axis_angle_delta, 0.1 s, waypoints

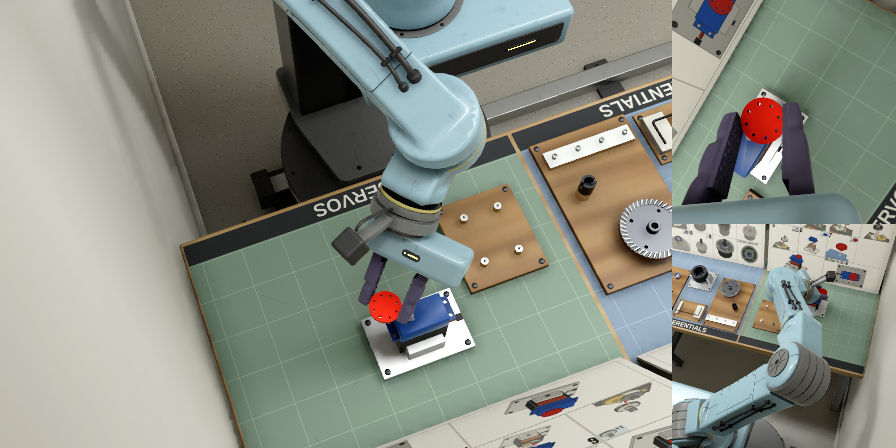R 540 -242 119, 44 -51 -74, -75 -66 0, 32. Camera 825 -356 965, -40 11 -91, 35 94 -4

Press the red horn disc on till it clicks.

position: 0.7 2.1 -0.4; rotation: 0.16 0.27 0.95 1.6; gripper: 0.0
